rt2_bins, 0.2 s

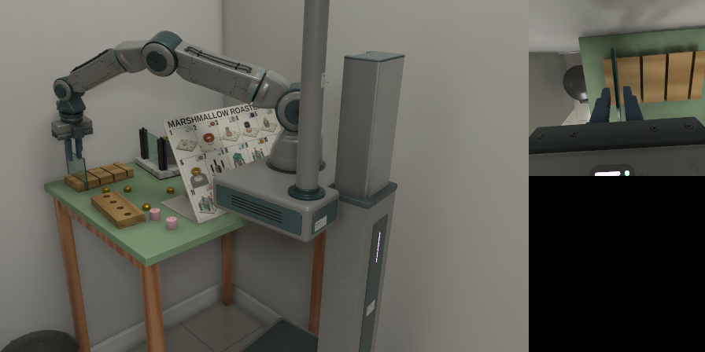R 718 281 105, 14 -2 -99, -10 -99 0, 18. Base. Camera -640 1029 617, 58 -73 -37, -78 -62 2

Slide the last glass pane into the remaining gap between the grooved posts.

0 128 128 127 128 128 128 212 128 128 128
